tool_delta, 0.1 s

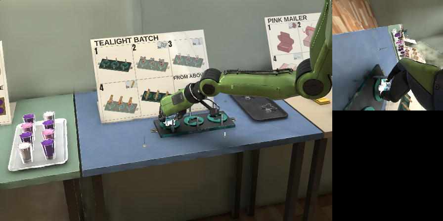R -5 607 1183, -14 78 61, -97 1 -24, 16, tips 15 25 124, 15 67 125, 6 43 69, -10 41 61. Base. Camera 648, -1 44 90, 100 3 0

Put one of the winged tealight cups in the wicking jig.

R503500504500500500485t501505499i501495499m500500500r500500500 B500500500
